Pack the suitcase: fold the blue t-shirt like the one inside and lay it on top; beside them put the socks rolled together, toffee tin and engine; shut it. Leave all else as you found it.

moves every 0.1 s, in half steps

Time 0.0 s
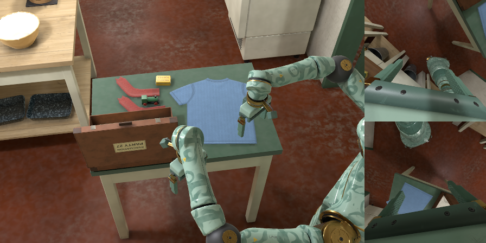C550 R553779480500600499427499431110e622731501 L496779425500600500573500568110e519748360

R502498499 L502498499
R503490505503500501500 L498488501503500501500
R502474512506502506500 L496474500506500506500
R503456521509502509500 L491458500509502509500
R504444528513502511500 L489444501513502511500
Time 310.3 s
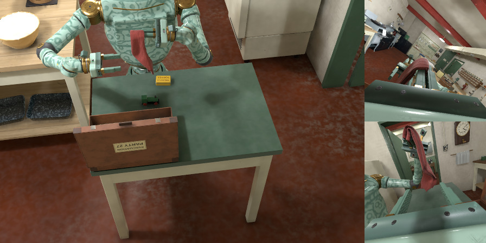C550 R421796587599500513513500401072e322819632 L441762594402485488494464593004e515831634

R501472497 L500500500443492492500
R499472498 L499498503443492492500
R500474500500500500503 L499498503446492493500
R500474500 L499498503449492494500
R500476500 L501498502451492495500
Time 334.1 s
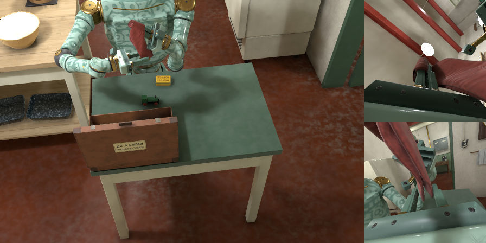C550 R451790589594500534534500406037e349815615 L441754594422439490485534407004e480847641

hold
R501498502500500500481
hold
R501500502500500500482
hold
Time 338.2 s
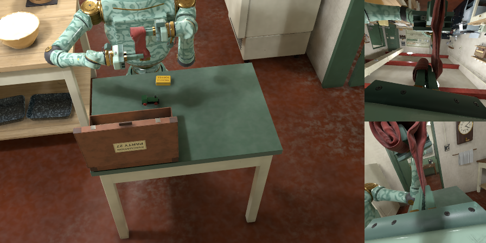C550 R447790591599500513513503401004e335815621 L441762594401500488512483402004e494829630

R495496532527500503500 L501498502503500501500
R494492535530500504500
R494490535530500504500 L501498502503500501500
R494488535531500503500
R496484534532500505500 L501498502503500501500
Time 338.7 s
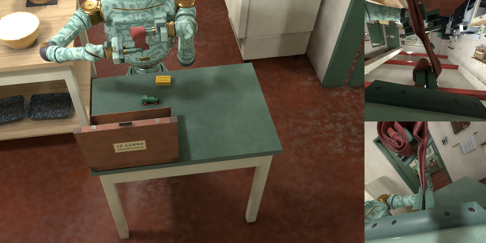C550 R445788601599500512512533406004e330812624 L441762594401499488512486402004e494829630

R496482534534498504500
R496478534534498504500 L501498502504500500500
R495476532535500506500
R496472530535500506500 L501498502502498499500
R496468530537500505500 L500498500503498501500
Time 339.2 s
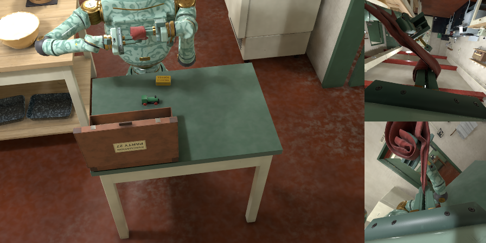C550 R444781609599500513510562422004e326805626 L441762595401500487513490401004e494829630

R496466525537500505500 L500500500503500501500
R495464523537500505500 L500500500504500500500
R498462522537500505500
R499460519540500506500 L501498502503500501500
R497462515540500506500 L501498502510500501500
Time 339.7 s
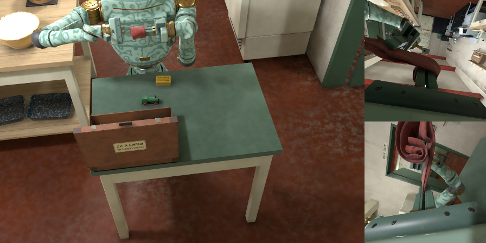C550 R444772615599500513506586449004e324795628 L441762594401499487513494401004e495829630

R497466511539500504500 L501500502519500501500
R498466508537500505500 L501500502529500502500e504500500
R499464507537500505500 L500498500537500505500
R499464507540500506500 L500498500542500506500
R499464503540500506500 L501500502544500505500
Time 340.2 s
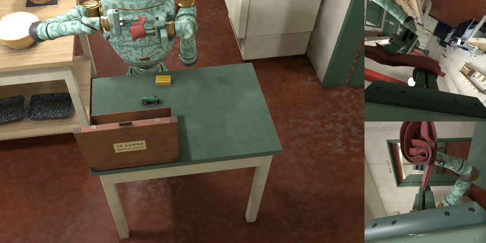C550 R443763616599500513502599483004e324786630 L441762594401500488512526404004e497829630

R500464500537500505500 L503500501543500504500
R501464497537500505500 L502500499541500505500
R501466493537500505500 L500500500541500505500
R501468490536500503500 L501500502541500505500
R501470490534500504500e509472504 L501500502540500506500
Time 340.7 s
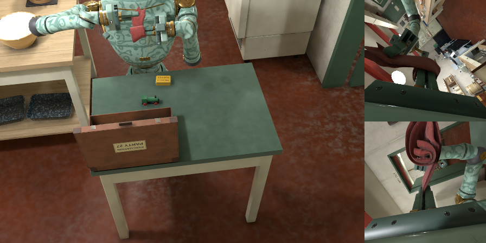C550 R443754614599500513498598518004e326779630 L441762595401500488510561421004e502828630

R502470487532502505500e508468507 L500500500540500506500
R501472486532502505500e509474504 L500500500537500505500
R500474484532500505500e510480501 L501500502536500503500
R502478483531500503500e513480499 L501500502536500503500
R504480482531500503500 L503500501534500504500
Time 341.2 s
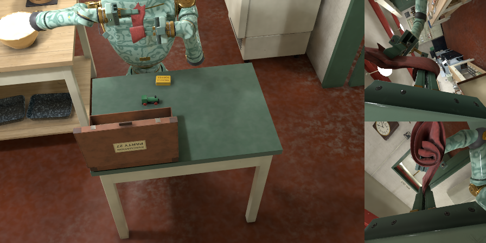C550 R444748609599500513494588547004e328773631 L441762594401500488506584447004e505828631

R502480483529500502500 L501500502531500503500e504500500
R502484483527500503500 L501500502530500504500
R499488487517502502500 L498500501520500503500
hold
hold
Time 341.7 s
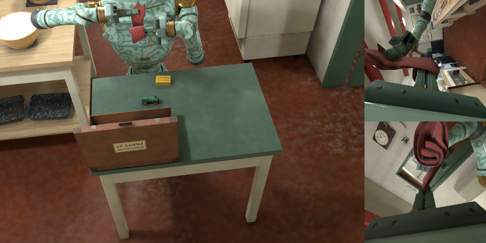C550 R445745606599500513492580560004e331770631 L441762594401500487504593463004e506828631

R499498503500500500500 L501498502
hold
hold
hold
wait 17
R501494493513500502500 L501500502512500500500
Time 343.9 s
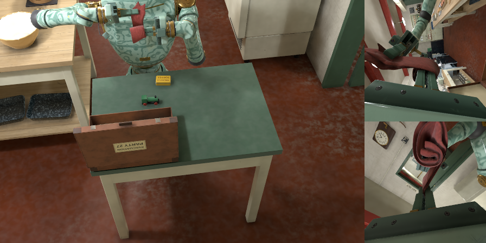C550 R445745606599500513492580560004e331770631 L441762594401500487504593463004e506827631

R502490483524500503500 L501500502524500503500
R504490477529500502500 L501500502531500503500
R504490477530500504500 L501500502532500505500
R504492477531500503500 L499500503534500504500
R503494476532500505500 L499500503537500505500
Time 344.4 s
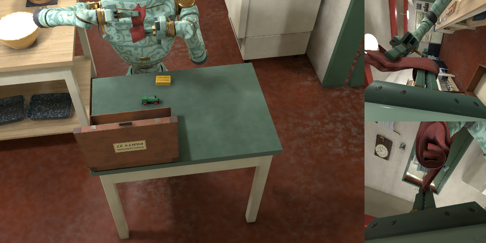C550 R446743600599500513489559580004e334767630 L441762594401500487501600493004e510827631

R503496473532500505500 L501500502537500505500
R503498473534502504500 L501500502537502505500
R503500473534502504500 L501500502537502505500
R503502473535500506500 L501500502540500506500
R505506472537500505500 L499498503541500505500
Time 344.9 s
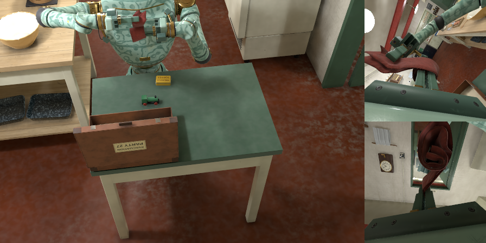C550 R447743592599500513487529595004e339765628 L441762594401500487496595530004e514826632

R506508474537500505500 L501498502541500505500
R504510475537502505500 L501500502541500505500e508498502
R504512477537502505500 L499500503541500505500
R504514477537500505500 L499498503541500505500
R504518477539500504500 L501498502542500506500
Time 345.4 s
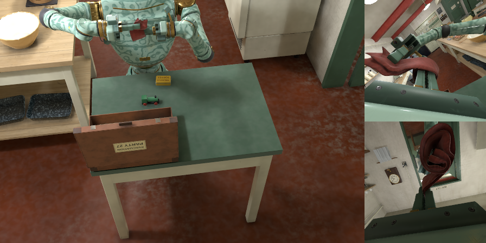C550 R448747585599500513487494599004e343765626 L441762594401500487492577564004e517824632

R505520479540500506500 L501500502542500506500
R503520480540500506500 L501500502542500506500
R503520485537502505500 L499498503544500505500
R504524486537502505500 L499498503543500504500
R503524489540500506500 L501498502541500505500
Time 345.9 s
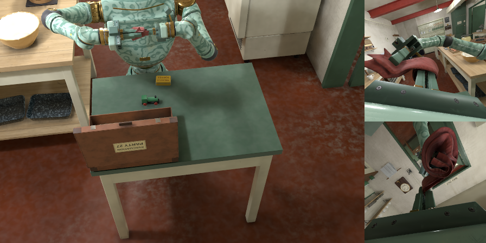C550 R449753580599500513488458590004e345766625 L441762594401500487489545589004e521822633

R502524492538500507500e506496499 L501500502542500506500
R502524495537500505500e503496501 L501500502542500506500
R501524497537500505500 L499498503540500506500
R500524500537500505500 L499498503540500506500
R501524502535500506500 L500498500540500506500
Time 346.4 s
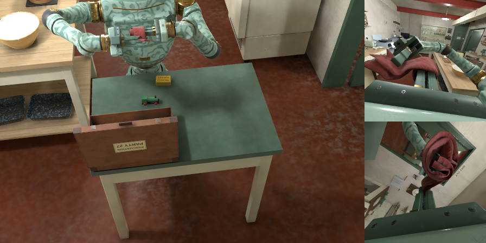C550 R449760579599500513491429570004e346765624 L441762594401499487487507599004e525820635

R499522503534500504500 L501498502540502506500
R500520504534500504500 L501498502539502504500
R498520505534500504500 L501500502537500505500
R500518509532500505500 L501500502537500505500
R500518509531500506500 L499498503534500504500
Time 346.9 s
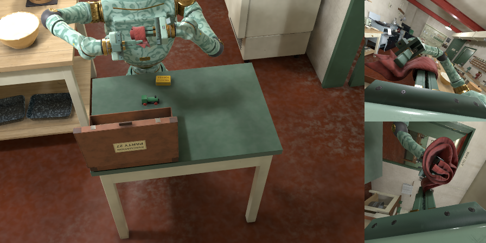C550 R449765580599500513494411545004e345766625 L441762594401499488488471595004e528818636

R500516509530500504500 L499498503534500504500
R499514510529500502500 L501498502532500505500
R499514510525500504500 L500498500529500502500
R499508507515500503500 L500500500517500502500
hold
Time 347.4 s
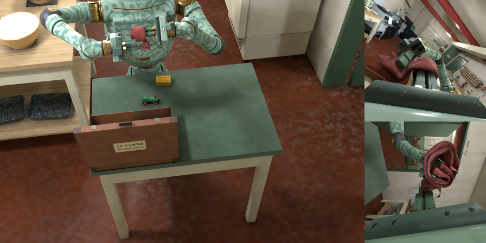C550 R449769582599500513496403526004e344765625 L441762594401500488490450586004e531815636

hold
L499498503500500500500
L499498503
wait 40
R501498502500500500511
hold
